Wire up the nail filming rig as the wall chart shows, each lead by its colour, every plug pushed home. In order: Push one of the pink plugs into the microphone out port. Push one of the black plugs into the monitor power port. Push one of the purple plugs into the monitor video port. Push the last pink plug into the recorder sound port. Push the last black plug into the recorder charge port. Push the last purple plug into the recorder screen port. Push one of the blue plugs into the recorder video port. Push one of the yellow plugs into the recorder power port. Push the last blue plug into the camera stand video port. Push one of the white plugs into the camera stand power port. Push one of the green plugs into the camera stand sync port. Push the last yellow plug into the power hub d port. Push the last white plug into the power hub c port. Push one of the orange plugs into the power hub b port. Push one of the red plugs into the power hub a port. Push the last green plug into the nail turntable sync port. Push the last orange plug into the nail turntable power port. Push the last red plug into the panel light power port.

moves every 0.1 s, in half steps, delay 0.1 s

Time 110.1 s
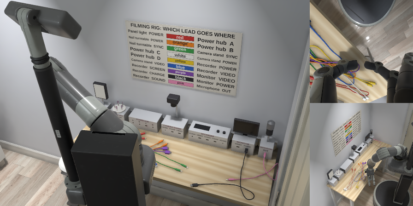C536 R427812560493600507409496459015t500479658i530621660m500518660r470621660e390657530

Ri500505496r500504496
R500500498500500500500r500503497
R500500500i500503498
hold
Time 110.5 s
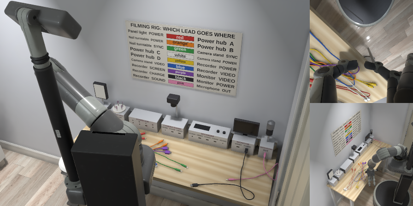C536 R427812559493600507408496461015t500479658i530626656m500518660r470620661e389658530

R500500500r500503497
Ri500499501
Rr500503497
Rr500503497
R500502502r500503497
R496508514
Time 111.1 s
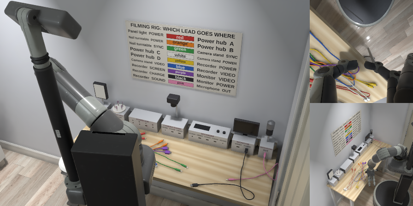C536 R427812559493600507408496461015t500479658i530625657m500518660r470617663e389658530

R489516529500500498500
R485528546501500496500
R481536556503500496500r500506495
R482538550503500496500e491540519
